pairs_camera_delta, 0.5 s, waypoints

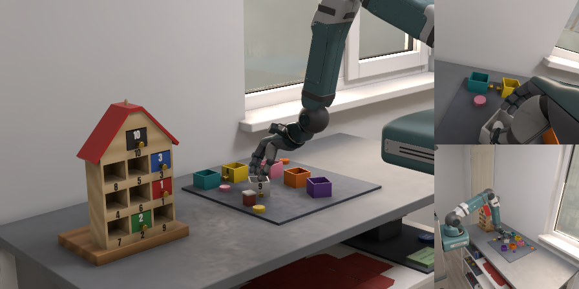R 107 75 1900, -42 88 20, -27 -34 90, 36, tips 15 21 124, 21 71 125, 4 74 125. Base. Camera 638, -3 -97 -26

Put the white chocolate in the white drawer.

position x=+15 y=-4 z=-3 rotation rx=+0.0 ry=+0.8 rz=+0.2 grip=+23 thumb thumb_x=+0 thumb_y=-12 thumb_z=+0 index index_x=+0 index_y=+14 index_z=+0 middle middle_x=+1 middle_y=+10 middle_z=+0 | base forward=+0 left=+0 turn_left=+0.0
